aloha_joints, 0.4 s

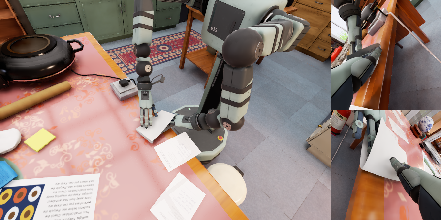R joints 105 5 26 92 -6 6 -61, 500 6 757, 1 2 -100, 51 86 2, 25, tips 47 87 62, 22 120 81, 4 128 85, -15 122 82. L joints 100 1 -20 107 -66 24 -77, 427 139 735, 11 -15 -98, -53 83 -18, 25, tips 46 -87 62, 22 -121 81, 2 -129 86, -15 -122 82. Torso joints 694. Camera 755 405 1334, -44 -49 -76, -80 59 9
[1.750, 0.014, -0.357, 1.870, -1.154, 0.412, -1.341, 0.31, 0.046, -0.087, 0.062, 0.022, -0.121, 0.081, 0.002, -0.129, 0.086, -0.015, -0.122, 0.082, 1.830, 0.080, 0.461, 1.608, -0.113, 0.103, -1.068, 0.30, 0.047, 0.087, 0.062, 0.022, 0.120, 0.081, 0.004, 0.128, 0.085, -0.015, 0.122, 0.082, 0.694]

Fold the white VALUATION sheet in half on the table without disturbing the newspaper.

[1.753, -0.008, -0.361, 1.869, -1.117, 0.403, -1.309, 0.12, 0.046, -0.087, 0.063, 0.022, -0.121, 0.081, 0.008, -0.112, 0.100, -0.015, -0.121, 0.082, 1.825, 0.082, 0.458, 1.608, -0.118, 0.106, -1.073, 0.30, 0.047, 0.087, 0.062, 0.022, 0.121, 0.081, 0.004, 0.129, 0.085, -0.015, 0.122, 0.082, 0.693]
